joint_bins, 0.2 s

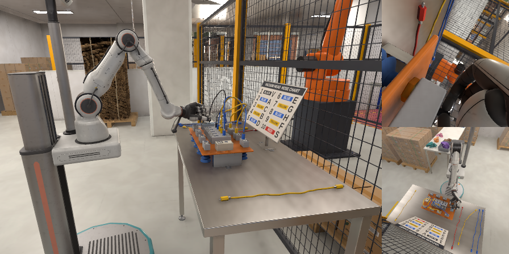R joints -5 29 128 3 -67 -60, 735 74 1021, 92 -34 -21, 34 94 -3, 0, tips 25 51 155, 27 78 157, 9 64 89, -14 61 80, -31 59 73. Torso joints 588. Base. Camera 185 -1190 1368, 30 91 -28, 95 -32 -1

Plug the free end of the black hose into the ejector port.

128 129 128 128 127 128 1 128 128 128 128 128 128 128 128 128 128 128 128 128 128 128 128 128 128 128
